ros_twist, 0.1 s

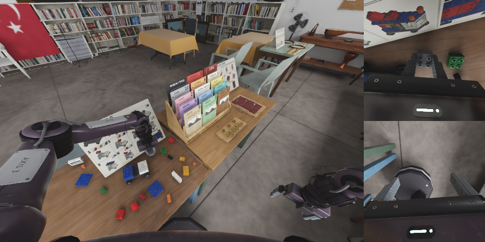R 237 -451 104, -1 0 -100, -63 -77 0, 110. L 526 192 34, 0 0 -100, 38 -92 0, 30. Base. Head 0 46. Camera 136 -2 717, 70 0 -72, 0 -100 0

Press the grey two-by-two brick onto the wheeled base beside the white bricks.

right_twist: {linear: {x: 0.000, y: 0.000, z: 0.000}, angular: {x: 0.00, y: 0.00, z: 0.00}}
right_gripper: {position: 0.110}
left_twist: {linear: {x: -0.022, y: 0.010, z: 0.106}, angular: {x: 0.00, y: -0.01, z: -0.52}}
left_gripper: {position: 0.000}
cmd_vel: {linear: {x: 0.000, y: 0.000}, angular: {z: 0.00}}
head: {pan: 0.00, tilt: 0.00}
